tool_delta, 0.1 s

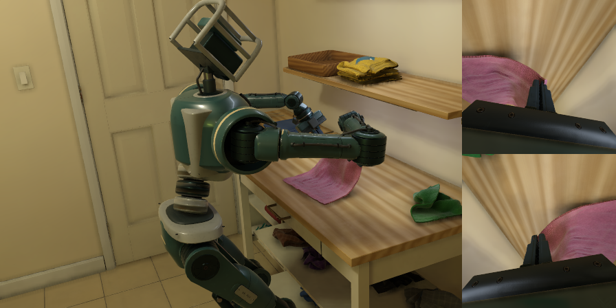R 395 630 1569, 27 85 45, -84 44 -32, 3. L 311 627 1792, 52 83 -21, 84 -45 30, 3. Base. Camera 1524, -3 33 94, 100 9 0

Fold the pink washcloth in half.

R499504496502500499498 L497495494498501500501 B500500500
